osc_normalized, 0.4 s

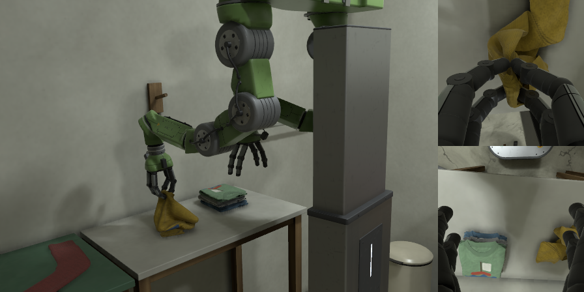R 310 -70 217, 0 0 -100, 0 100 0, 126, tips 18 -74 147, 18 74 147, -18 74 147, -18 -74 147. L 507 164 143, -2 -9 -100, -17 -98 9, 0, tips 19 6 147, 18 -9 148, -18 -7 148, -18 8 148. Base. Camera -606 999 579, 69 -70 -20, -72 -70 -4

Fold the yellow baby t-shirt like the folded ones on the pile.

[0.001, 0.002, 0.000, 0.000, 0.000, 0.000, -1.00, 0.000, 0.000, 0.000, 0.000, 0.000, 0.000, 0.000, 0.000, 0.000, 0.000, 0.000, 0.000, 0.050, 0.235, 0.069, -0.168, 0.019, 0.002, 1.00, 0.000, 0.000, 0.000, 0.000, 0.000, 0.000, 0.000, 0.000, 0.000, 0.000, 0.000, 0.000, 0.000, 0.000, 0.000]
